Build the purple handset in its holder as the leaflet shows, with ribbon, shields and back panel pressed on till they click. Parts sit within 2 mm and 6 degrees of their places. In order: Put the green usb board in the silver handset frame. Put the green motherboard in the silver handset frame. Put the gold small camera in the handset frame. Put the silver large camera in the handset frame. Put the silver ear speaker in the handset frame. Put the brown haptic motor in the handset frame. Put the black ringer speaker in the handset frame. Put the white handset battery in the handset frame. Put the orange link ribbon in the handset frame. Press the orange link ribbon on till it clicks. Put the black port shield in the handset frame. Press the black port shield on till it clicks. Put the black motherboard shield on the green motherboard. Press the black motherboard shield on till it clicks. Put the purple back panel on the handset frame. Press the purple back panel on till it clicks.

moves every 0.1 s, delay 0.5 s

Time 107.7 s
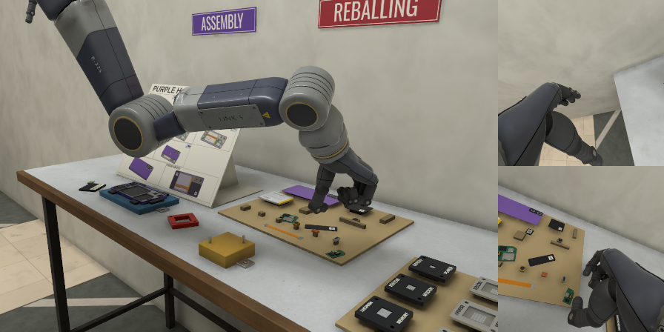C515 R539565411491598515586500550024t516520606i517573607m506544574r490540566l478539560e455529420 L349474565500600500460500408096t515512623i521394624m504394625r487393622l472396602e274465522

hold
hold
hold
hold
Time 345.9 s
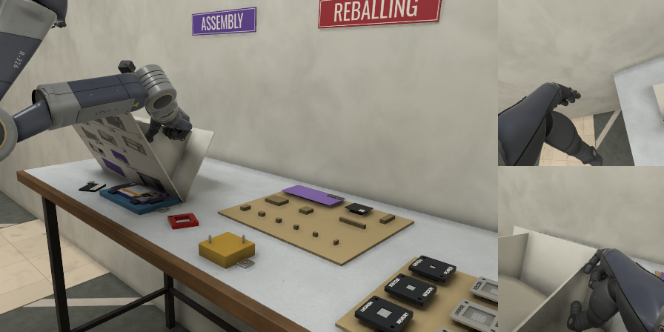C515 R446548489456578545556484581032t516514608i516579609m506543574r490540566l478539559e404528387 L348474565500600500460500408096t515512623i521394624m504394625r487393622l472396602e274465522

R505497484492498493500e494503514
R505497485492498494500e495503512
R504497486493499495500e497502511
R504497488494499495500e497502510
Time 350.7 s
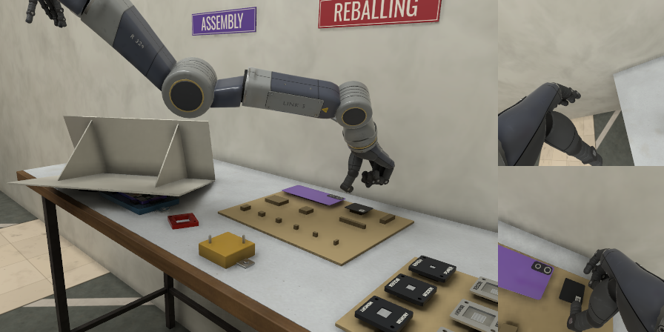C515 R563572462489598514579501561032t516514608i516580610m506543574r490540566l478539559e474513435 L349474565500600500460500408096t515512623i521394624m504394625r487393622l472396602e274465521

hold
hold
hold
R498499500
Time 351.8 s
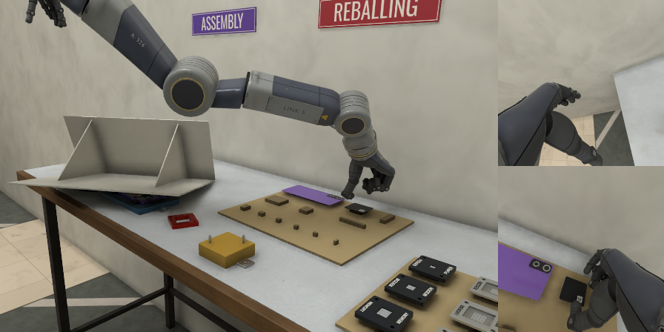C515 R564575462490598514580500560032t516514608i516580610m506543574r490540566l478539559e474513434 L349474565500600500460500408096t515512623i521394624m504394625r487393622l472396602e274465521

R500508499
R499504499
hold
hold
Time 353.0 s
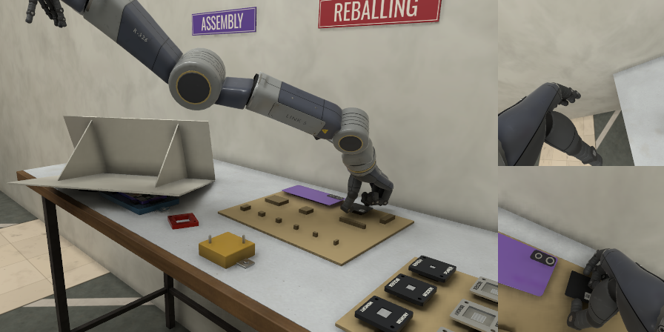C515 R564583462489598514579500561027t516518607i516576608m506543574r490540566l478539559e477510433 L349474565500600500460500408096t515512623i521394624m504394625r487393622l472396602e274465521

hold
R499498499i500496499m500500497r500500497l501501497
R499497499i500496500m500500497r500500497
R499494500t500504499m500500497l500500498
R499492500m500500497r500500497l500500498
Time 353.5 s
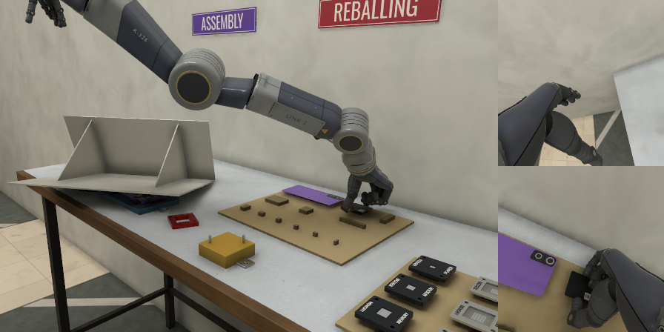C515 R564583462489598514579500561025t516518607i516574608m506543574r490540566l478539559e477510433 L349474565500600500460500408096t515512623i521394624m504394625r487393622l472396602e274465521

R499489499
R499488499t500505499i501495498m500500497r500501497l501501498
R499488499
R499490499m500500497r500501498l500501498
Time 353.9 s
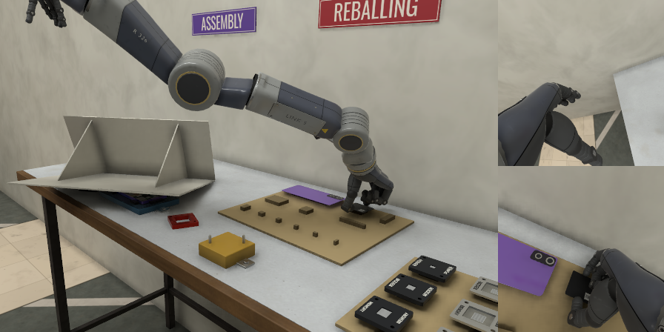C515 R564583462489598514579500561024t516519607i516573607m506543570r490540562l479540556e477510433 L349474565500600500460500408096t515512623i521394624m504394625r487393622l472396602e274465521

R499493499
hold
R499499500m500501499r500501499l500501499
hold
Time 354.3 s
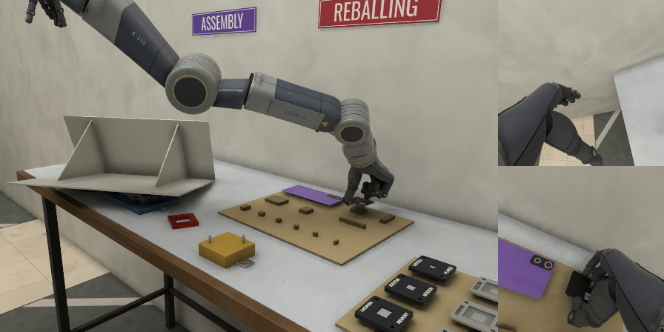C515 R564579462489598514579500561024t516520607i516574608m506543567r490540559l479540554e475512434 L349474565500600500460500408096t515512623i521394624m504394625r487393622l472396602e274465521

hold
Rm500501499r499501499l500500499
Re501497506
Re501496510
Re501496510
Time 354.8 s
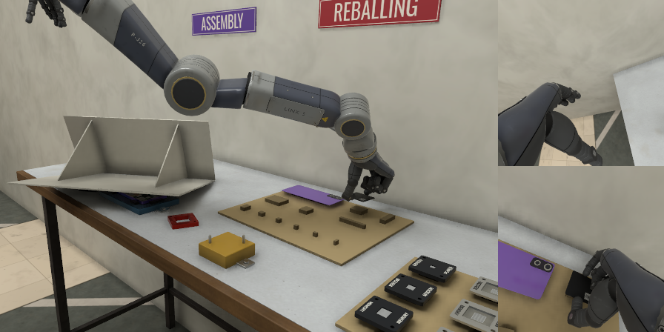C515 R564576462489598514579500561024t516520607i517573608m506543564r490541558l478541552e475512434 L349474565500600500460500408096t515512623i521394624m504394625r487393622l472396602e274465521

R499498499e500496509
R490490499e489507513
R478481498
R463482497500499500500
R452487497
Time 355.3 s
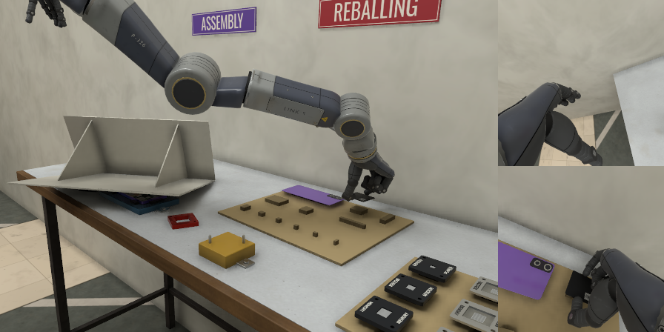C515 R564576462489598514579500561025t516520607i517573608m506545563r490542556l478542551e475512436 L349474565500600500460500408096t515512623i521394624m504394625r487393622l472396602e274465521

R446493497500499500500
R444497496500498500500
R444499496
R445500497
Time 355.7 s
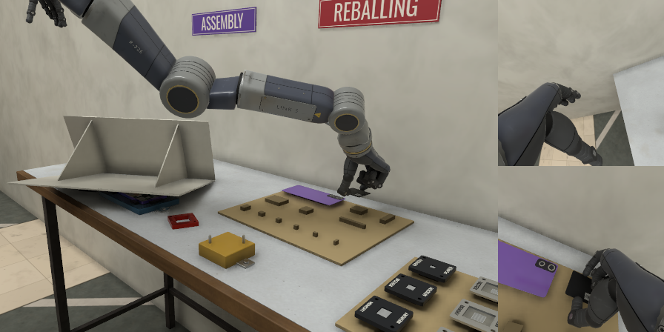C515 R561574462489598514579500561025t516520607i517573608m506545563r490543556l478542551e470515442 L349474565500600500460500408096t515512623i521394624m504394625r487393622l472396602e274465521

R445500497501498501500
R445500497
R445500497
R444500497500499500500
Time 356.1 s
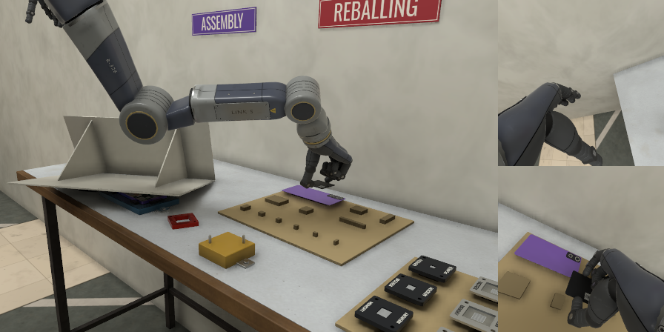C515 R537569461490599513578499562025t516520607i517573608m506545563r490543556l478542551e448529443 L349474565500600500460500408096t515512623i521394624m504394625r487393622l472396602e274465521

R445500497500498500500
R445500497
R446501497501499501500
R446501499501498501500
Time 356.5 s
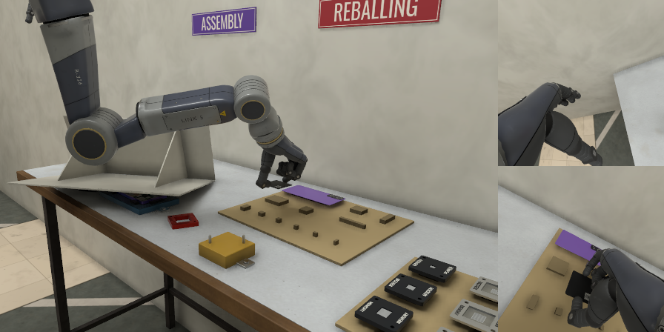C515 R514569459490599513577499563025t516520607i517573608m506545563r490543556l478542551e426537433 L349474565500600500460500408096t515512623i521394624m504394625r487393622l472396602e274465522

R446500504
R447500509500499500500
R449501516500499500500
R451502521
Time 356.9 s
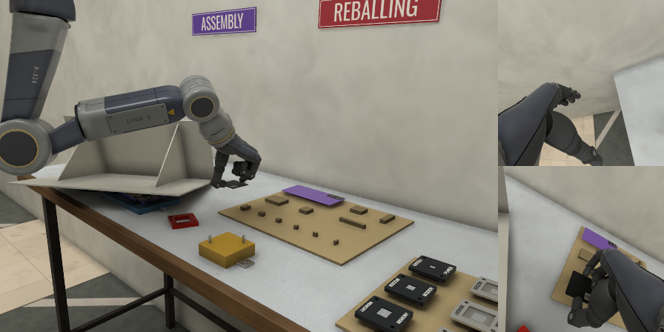C515 R489569458491599512576499565025t516520607i517573608m506545563r490543556l478542551e405536409 L348474565500600500460500408096t515512623i521394624m504394625r487393622l472396602e274465522

R455507523500499501500e488486488
R458513522500498501500e493490492
R467519518e495495496
R477522512501499500500e499498498
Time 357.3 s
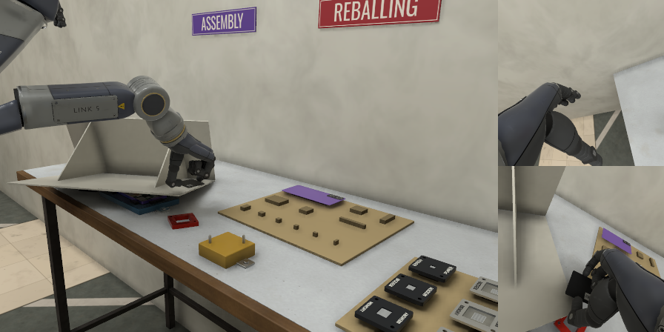C515 R466569460490599512575499566025t516520607i517573608m506545563r490543556l478542551e390525390 L348474565500600500460500408096t515512623i521394624m504394625r487393622l472396602e274465522

R488518505e502500498
R496511501t501504498
R500505499t501503499i500497500m500500501r500500501l501500501
Rt500504499i500496500m500499502
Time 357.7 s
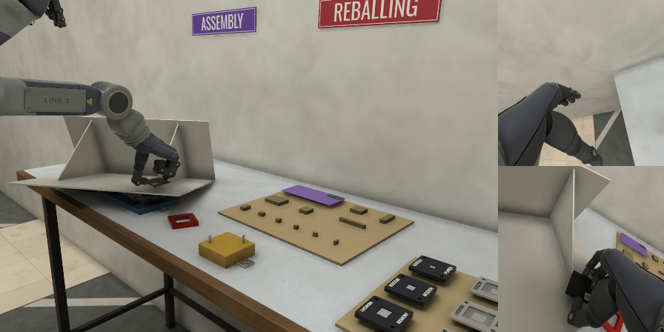C515 R445572470490599512574499567025t516520607i517573608m506545563r490543556l478542551e383518384 L348474565500600500460500408096t515512623i521394624m504394625r487393622l472396602e274465522

hold
R501501499t499503499i500497499r500500501l500499501
Rt500503499m500500501
Rt500504498i500496499
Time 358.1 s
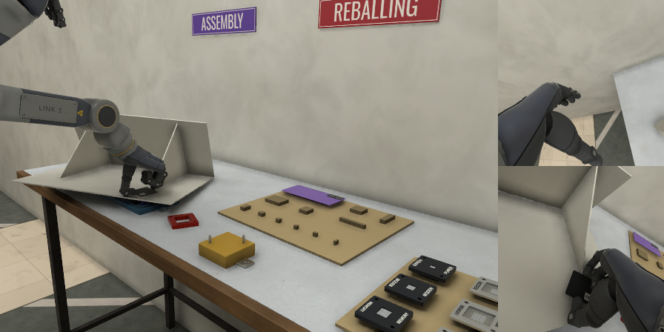C515 R439579474490599513574499568025t516520607i517573607m506545563r490543556l478542551e383517384 L348474565500600500460500408096t515512623i521394624m504394625r487393622l472396602e274465522

R500499499
hold
R500498499t500504499
R501497499t500503499
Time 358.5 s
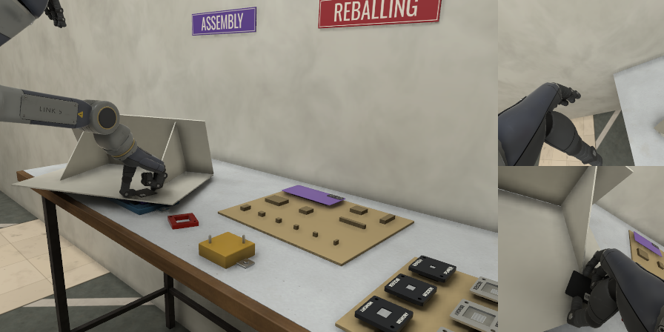C515 R439579474490599513574498568024t517520607i516573608m506544565r490542557l478542552e383517384 L348474565500600500460500408096t515512623i521394624m504394625r487393622l472396602e274465522

R501496499
R501496499
R500495499
R500495499
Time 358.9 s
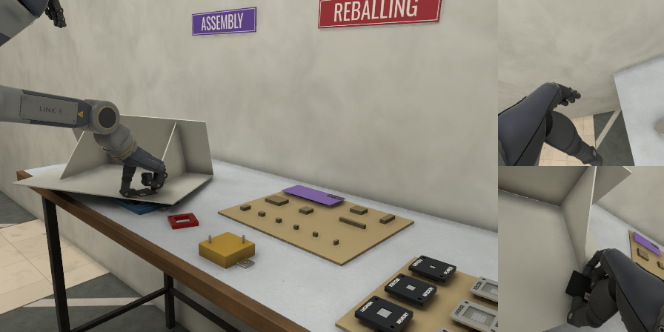C515 R439579474490599513573499568024t517520606i516574608m506544565r490542558l478541552e383517384 L348474565500600500460500408096t515512623i521394624m504394625r487393622l472396602e274465522

R500494499
R500493499
R501492499
R501491498
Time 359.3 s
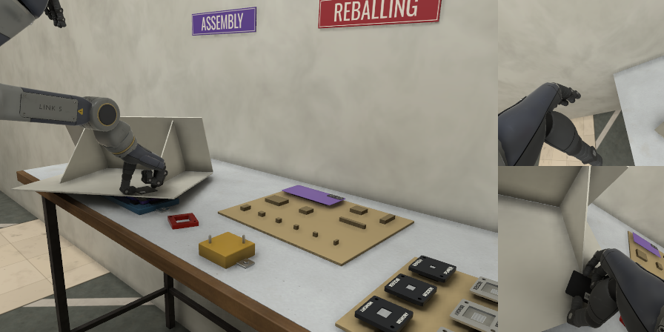C515 R439578474490599513573499568024t517520606i516574608m506544565r490542558l478541552e383517384 L348474565500600500460500408096t515512623i521394624m504394625r487393622l472396602e274465522

R501486495i501495499m500500499
R501481490t499503500
R506475482t499503499r500500499
R512471474l501501499
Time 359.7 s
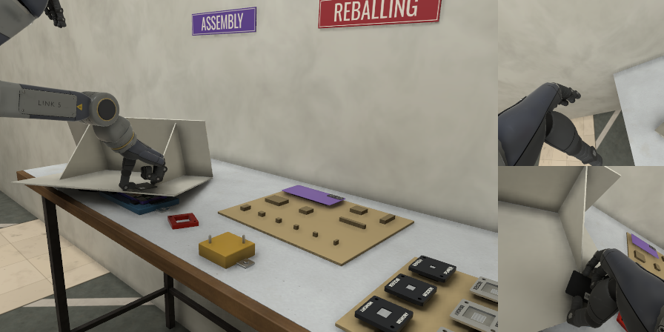C515 R439575474490599513573499568024t517520606i516574608m506544565r490542558l478541552e383517383 L348474565500600500460500408096t515512623i521394624m504394625r487393622l472396602e274465522

R518473468
R524478465t499504499m500501499
R527482464r500501499
R529484464i501494498
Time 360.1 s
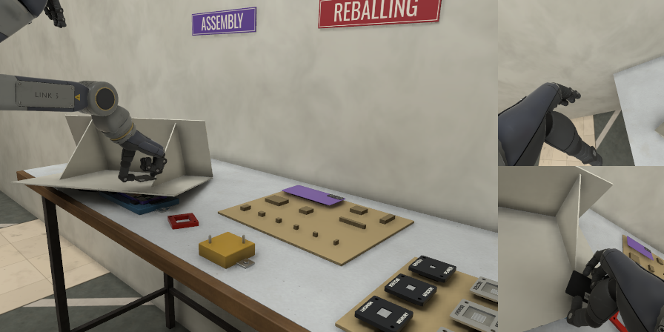C515 R439569472490599513573499568024t517520606i516574608m506544565r490542558l478541552e382515382 L348474565500600500460500408096t515512623i521394624m504394625r487393622l472396602e274465522

R529486465t500504499m500500499
R527486467e508492489
R523488471e500500500
R518490477e497506507
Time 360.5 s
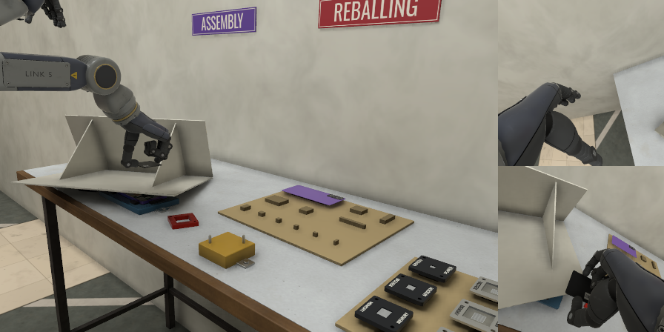C515 R446557459490599513573499568024t517520606i517574608m506545564r490542557l479542551e384509373 L348474565500600500460500408096t515512623i521394624m504394625r487393622l472396602e274465522

R510494486e498506506
R504498495e499503503
R501500498e500501501
hold
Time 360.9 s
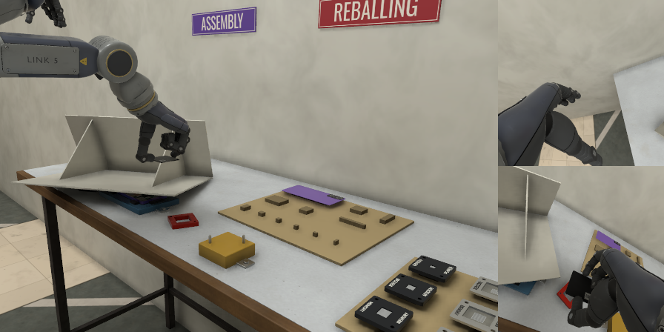C515 R459551444490599513573499568024t516520606i517574608m506545563r490543556l479542551e389504366 L348474565500600500460500408096t515512623i521394624m504394625r487393622l472396602e274465522

hold
B497494500
B491483500
R502500498500500500500 B485470500
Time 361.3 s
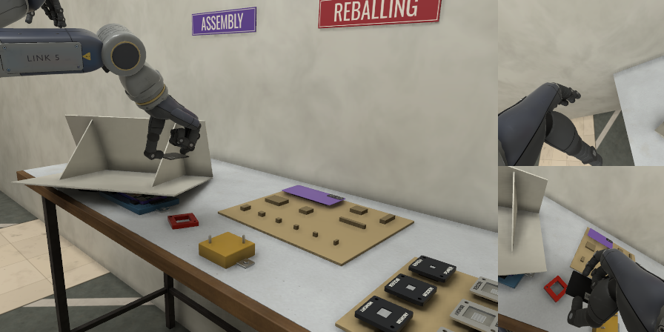C515 R463548438490599513573499568024t516520606i517574608m506545563r490543556l479542551e388506368 L348474565500600500460500408096t515512623i521394624m504394625r487393622l472396602e274465522

B479459501
R504502494 B475452501
B474449501
B475451500
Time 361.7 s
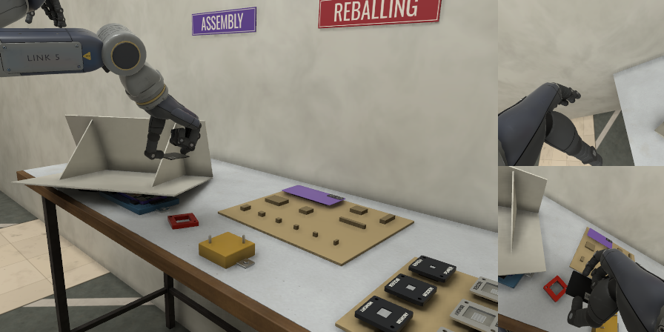C515 R464548438490599513573499568024t517520606i517574608m506545563r490543556l479542551e388506367 L348474565500600500460500408096t515512623i521394624m504394625r487393622l472396602e275465521

B478458500
B484469500
B491481501
hold
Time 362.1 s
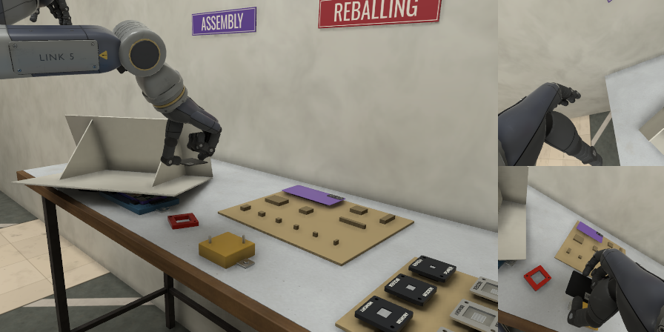C515 R476548423490599512573499568024t517520606i517574608m506545563r490543556l479542551e400506353 L361474550500600500460500408096t515512623i521394624m504394625r487393622l472396602e287464507

hold
hold
hold
hold
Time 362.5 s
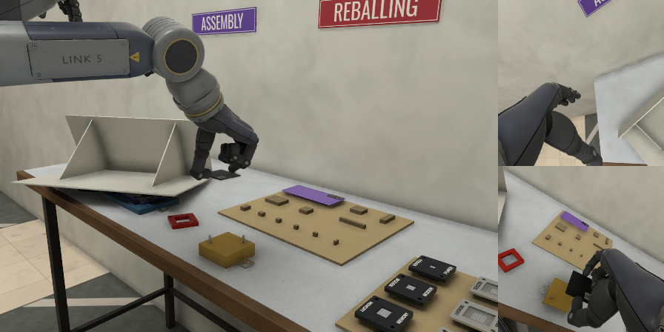C515 R490548406490599513573499568024t517520606i517574608m506545563r490543556l479542551e414506337 L375474533500600500460500408096t515512623i521394624m504394625r487393622l472396602e300465490

hold
hold
hold
hold
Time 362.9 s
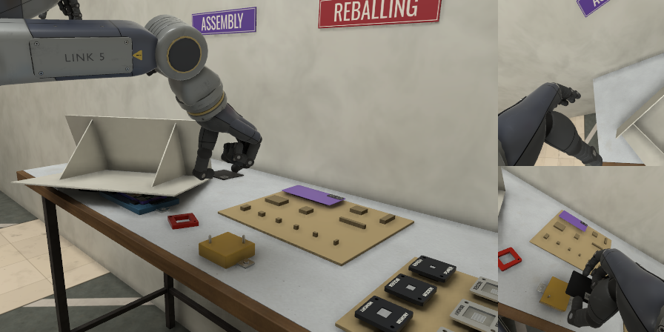C515 R490548406490599512573499568024t517520606i517574608m506545563r490543556l479542551e415506336 L374475533500600500460500408096t515512623i521394624m504394625r487393622l472396602e301465489

hold
hold
Le505510504
Le511518508
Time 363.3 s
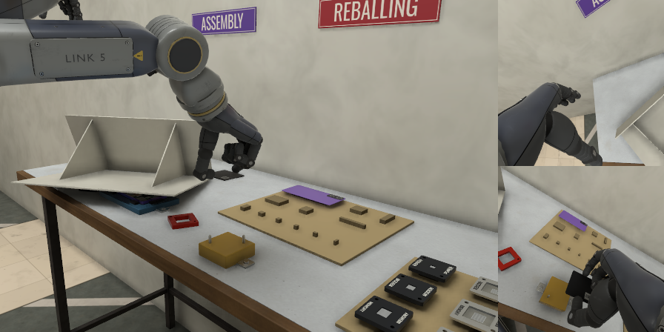C515 R490548405490599512573499568024t517520606i517574608m506545563r490543556l479542551e415506336 L375474532500600500460500408096t515512623i521394624m504394625r487393622l472396602e301465489

L504499498501501499500t500495501i500504501m500505500r500505500l500503502
L514499498502504496500t500489501i500512501m500512500r500512500l500509505
L524500497504507492500t500489501i500512501m500512500r500512500
L529500497504508490500t500487500i500512500m500512500r500512500l501509504
